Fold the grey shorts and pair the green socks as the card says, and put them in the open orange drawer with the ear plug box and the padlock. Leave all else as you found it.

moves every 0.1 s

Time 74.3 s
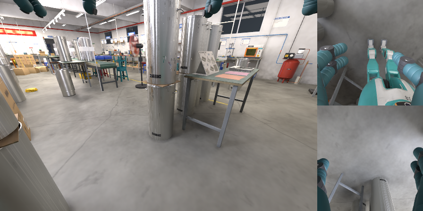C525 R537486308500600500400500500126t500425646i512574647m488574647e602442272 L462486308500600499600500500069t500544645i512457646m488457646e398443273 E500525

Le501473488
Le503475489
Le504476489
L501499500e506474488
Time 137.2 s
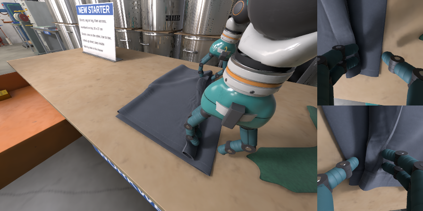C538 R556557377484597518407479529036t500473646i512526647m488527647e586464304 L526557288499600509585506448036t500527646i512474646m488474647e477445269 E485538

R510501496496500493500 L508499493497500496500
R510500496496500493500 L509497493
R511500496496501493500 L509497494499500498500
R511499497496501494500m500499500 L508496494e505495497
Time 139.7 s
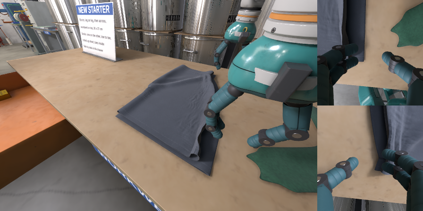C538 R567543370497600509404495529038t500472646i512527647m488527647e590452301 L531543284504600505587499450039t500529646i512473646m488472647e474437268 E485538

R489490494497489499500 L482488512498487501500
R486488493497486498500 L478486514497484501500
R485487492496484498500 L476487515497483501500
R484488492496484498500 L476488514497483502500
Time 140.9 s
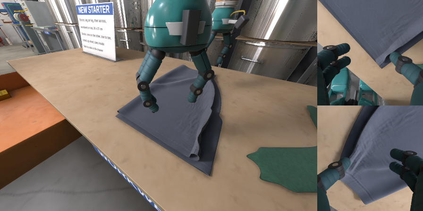C538 R545536359500600500408500461061t500460646i512538647m488539647e584446302 L505535298500600500597499524061t500540646i512461646m488461647e456428268 E485538

R481500490500484500500 L481501508499482500500
R480501490500484500500 L481501508499482500500
R481501491500484500500 L481501508500483500500
R481501491500484500500 L481501508500483500500
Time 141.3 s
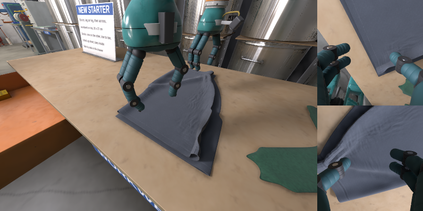C538 R537536355500600500420500440061t500460646i512538647m488539647e581445303 L496536301501600500587500550061t500540646i512461646m488461647e452427268 E485538

R481501490500484500500 L480501508500482501500
R480501490500484500500 L481501509500482501500
R480500491500484501500 L481500509500482500500
R481500491499484500500 L481501508500483500500
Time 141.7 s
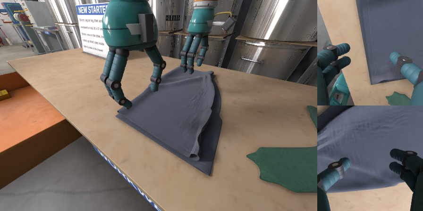C538 R528536350500600501437500422061t500460646i512538647m488539647e577445303 L488536305500600500570500571061t500540646i512461646m488461647e448426268 E485538

R481501490499484500500 L480501508500483500500e495497498
R480501490500484500500 L480501508500482500500
R480501490500484500500 L481500508500482500500
R481502490500484500500 L481501508500483500500
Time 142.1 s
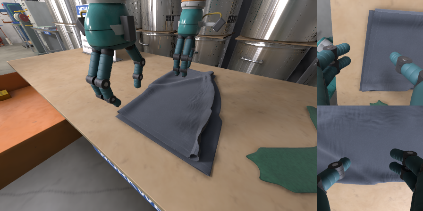C538 R519537346500600500458500409061t500460646i512538647m488539647e573446304 L479537308500600500548500587061t500540646i512461646m488461647e446426267 E485538

R481501491500483500500 L480501509500482500500e489502501
R480500491500484501500 L481500508500482500500e484504501
R480500490500484501500 L480501508500482500500e482506501
R481500490500484500500 L480500509500483500500e483505500
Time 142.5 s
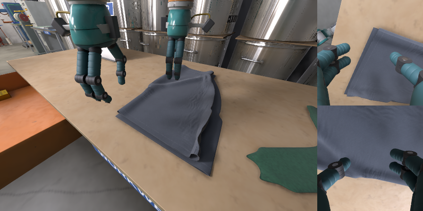C538 R511537342500600500482500402061t500460646i512538647m488539647e568446305 L471537312500600500523500597061t500540646i512461646m488461647e439427267 E485538

R481501490500484500500 L481502508500483500500e483507501
R481502491500484500500 L481501508500482500500e483507501
R481500491500484500500 L481499508500482500500e483506499
R480500490500484500500 L480500508500482500500e483508499
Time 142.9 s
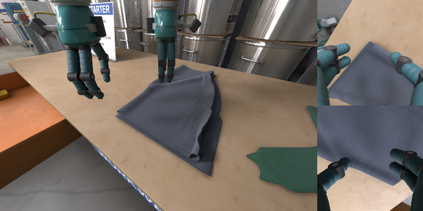C538 R502538337500600500507500400061t500460646i512538647m488539647e563447306 L462537316500600500496500600061t500540646i512461646m488461647e432430268 E485538

R480500491500484500500 L480501508500483500500e484508500
R481502491500485500500 L481502508500483500500e485509500
R485502493500488500500 L485502506500486500500e488508500
R490498496500491501500 L490498505500491500500e491503498
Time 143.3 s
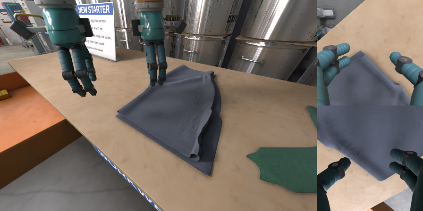C538 R494538334500600500528500404061t500460646i512538647m488539647e557448305 L454537319500600500472500596061t500540646i512461646m488461647e425434267 E485538

R495501497 L496501501500496500500e496504501
R499501499500499500500
hold
hold
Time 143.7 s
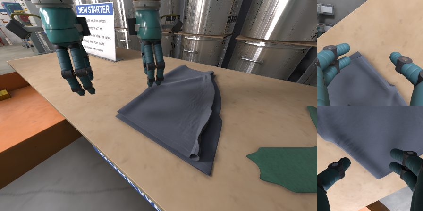C538 R493538333500600500532500405061t500460646i512538647m488539647e556449306 L453538320500600501468500595061t500540646i512461646m488461647e424434267 E485538

B500501499
B503504492
B507510480
B511517465
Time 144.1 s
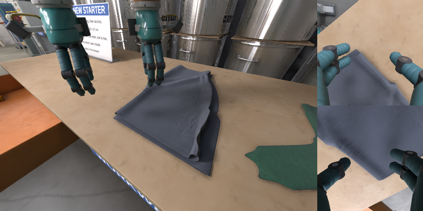C538 R493538333500600500532501405061t500460646i512538647m488539647e555449306 L453537320500600501468499595061t500540646i512461646m488461647e424434266 E485538

B516523453
B519528444
B521531439
B522531437
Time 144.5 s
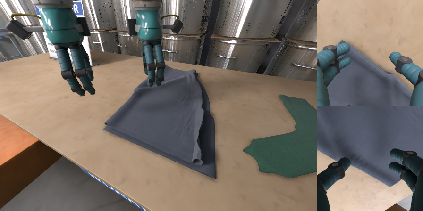C538 R493538333500600500532500405061t500460646i512538647m488539647e556449306 L453538320500600500468500595061t500540646i512461646m488461647e424434265 E485538

B522530438
B519527444
B516523452
R501500499 B512517464
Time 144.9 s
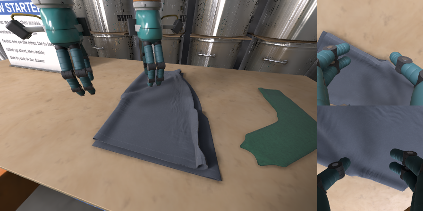C538 R493538333500600500532500405061t500460646i512538647m488539647e556449306 L453538319500600500468500595061t500540646i512461646m488461647e424434266 E485538

B507511478
B503505491
B502504493
B504508484
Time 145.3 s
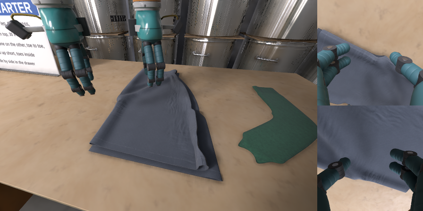C538 R493538333500600500532500405061t500460646i512538647m488539647e556449306 L453537320500600501468500595061t500540646i512461646m488461647e423434267 E485538

B507515472
B511522461
B513527453
B515530446
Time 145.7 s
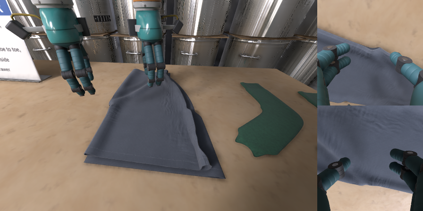C538 R493538333500600500532500405061t500460646i512538647m488539647e556449307 L453538319500600500468500595061t500540646i512461646m488461647e424434265 E485538

B517532441
B517534439
B517534439
B517532442
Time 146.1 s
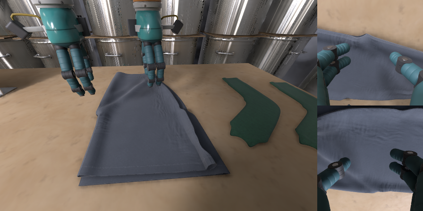C538 R493538333500600500532500405061t500460646i512538647m488539647e556449307 L453538320500600500468500595061t500540646i512461646m488461647e425434265 E485538

B516530445
B514526451
B511522460
B508517470
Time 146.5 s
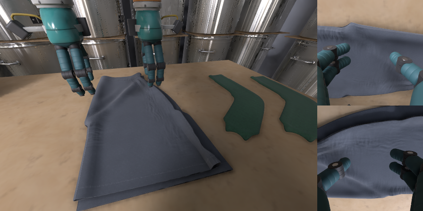C539 R493538333500600500532500405061t500460646i512538647m488539647e557449306 L453538319500600500468500595061t500540646i512461646m488461647e424434266 E485538

B505511481
B502504491
hold
hold
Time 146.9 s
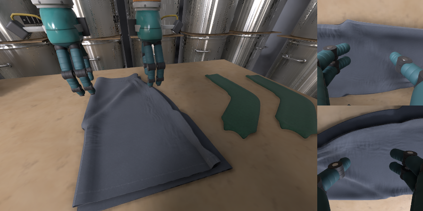C538 R493538333500600500532500405061t500460646i512538647m488539647e556449306 L453538319500600500468500595061t500540646i512461646m488461647e424434267 E485538

hold
hold
E501500
E515498
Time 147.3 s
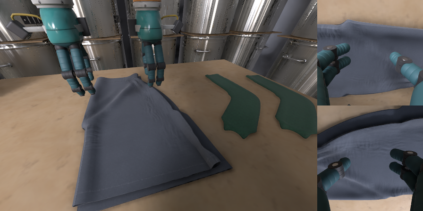C538 R493538333500600500532500405061t500460646i512538647m488539647e557449305 L454538320500600500469500595061t500540646i512461646m488461647e424434268 E485538

E538495
E557492
E558492
hold
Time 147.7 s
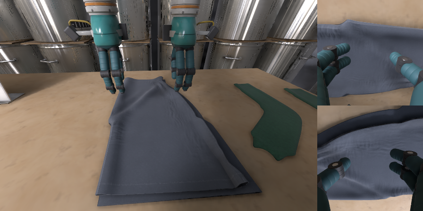C537 R516538332500600500511500401061t500460646i512538647m488539647e571449291 L474538327500600500490500599061t500540646i512461646m488461647e434435283 E498536

hold
hold
hold
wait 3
R501504500 L500504500
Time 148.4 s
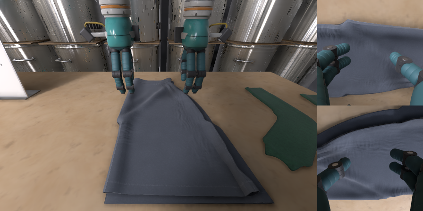C536 R520539331500600500507500400061t500460646i512538647m488539647e574449288 L478538328500600500494500600061t500540646i512461646m488461647e436435285 E500536

R501509500 L500509500
R501514499 L500515499
R501516499 L499517499
R502517499 L499518499
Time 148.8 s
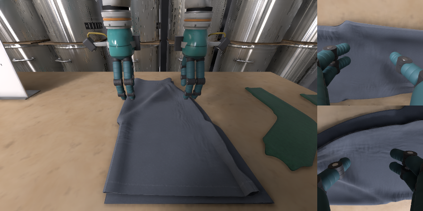C536 R520544331500600500507500400061t500460646i512538647m488539647e574452289 L478544328500600500494500600061t500540646i512461646m488461647e437438287 E500536

R502518500 L500518500
R502518500 L500519500
R502518499 L499519499
R501518499 L499519499
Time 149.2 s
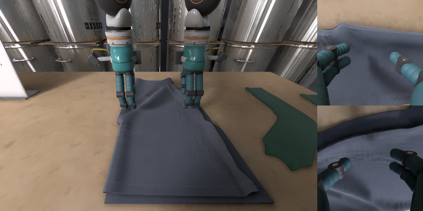C536 R521552330500600500507500400061t500460646i512538647m488539647e573457290 L477552328500600500494500600061t500540646i512461646m488461647e438444288 E500536

R500517500 L500517500e497517504
R500513500 L500514500e496516504
R499509500 L499510500
R500505500 L500505500500500500500
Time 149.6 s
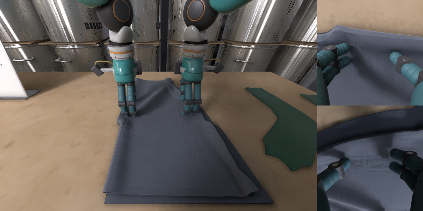C536 R521558330500600500507500400061t500460646i512538647m488539647e572461290 L477558327500600500494500600061t500540646i512461646m488461647e437449290 E500536

hold
hold
hold
hold
R500501500 L500502500
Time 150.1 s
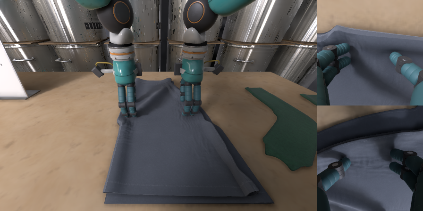C536 R521558330500600500507500400061t500460646i512538647m488539647e572461290 L477559328500600500494500600061t500540646i512461646m488461647e437450290 E500536

R500503500 L500503500
R500504500 L500504500
R500504500 L500504500
R500504500 L500504500
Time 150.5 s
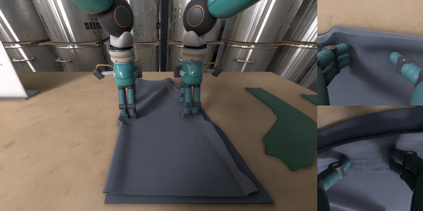C536 R521560330500600500507500400061t500460646i512538647m488539647e572462291 L477560328500600500494500600061t500540646i512461646m488461647e438451290 E500536

R500504500 L500503500
R500504500 L500504500
R500505500
hold
hold
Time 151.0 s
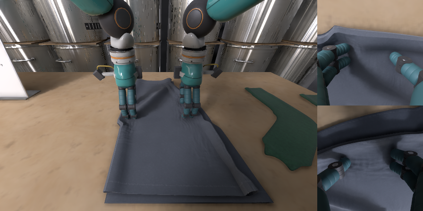C536 R521561331500600500507500400061t500460645i512539646m488539646e571463291 L477561328500600500494500600061t500540646i512461646m488461646e438452290 E500536

Rt500499500 Li500499501
hold
R500503500i500501500
R500503500500500500500i500501501
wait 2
Rt500505500i500495500m500495500 Lt500495500i500505501m500505501
Li500505500m500505500
Lt500495500
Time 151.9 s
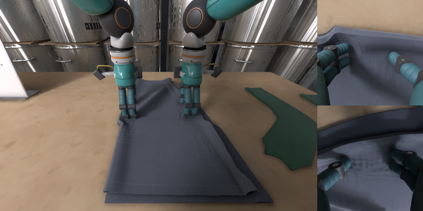C536 R521560331500600500507500400058t500462645i512537646m488537646e571463291 L477561328500600499494501600057t500537646i512463647m488462647e438452290 E500536

Rt500505500i500495500m500495500 Lt500495500i500505500m500505500
Rt500505500i500495500m500495500 Lt500495500i500505500m500505500
Rt500505500i500495500m500495500 Lt500495500
Rt500505500i500495500m500495500 Lt500494500i500505500m500505500
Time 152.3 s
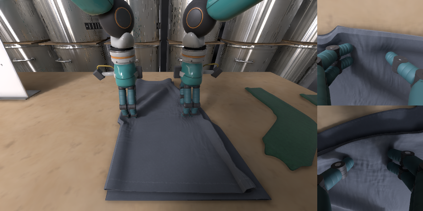C536 R521560331500600500507500400051t500466646i512534646m488534646e572463291 L478561328500600500494500600050t500533646i512466646m488466646e438452290 E500536

Rt500505500i500495500m500495500 Lt500494499i500505500m500505500
Rt500505500i500495500m500495500 Lt500494499m500505500
Rt500505500i500495500m500495500 Lt500494500i500505500m500505500
Rt500505500i500495500m500495500 Lm500505500
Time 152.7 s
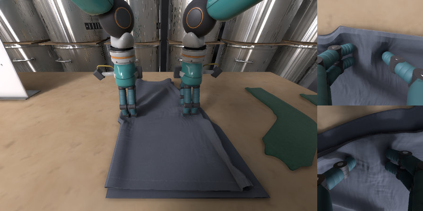C536 R521560331500600500507500400044t500469646i512531647m488531647e572463291 L478561328500600500494500600041t500527646i512469646m488469647e438452290 E500536

Rt500505500i500495500m500495500 Lt500495500i500505500m500505500
Rt500506500i500495500m500495500 Lt500494499m500505500
Rt500506500i500495500m500495500 Lt500494499i500505500m500505500
Rt500506500i500495500m500495500 Lt500494500m500505500
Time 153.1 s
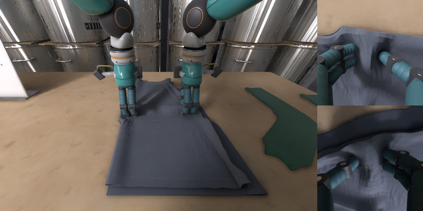C536 R521560331500600500507500400036t500474646i512527647m488527647e572463291 L478561328500600500494500600033t500522645i512472646m488472647e438452290 E500536

Rt500506500i500495500m500495500 Lt500495500i500504500m500505500
Rt500506500i500495500m500495500 Lt500495500i500504500m500505500
Rt500506500i500495500m500495500 Lt500494499i500504500m500505500
Rt500507499i500495500m500495500 Li500504500m500505500
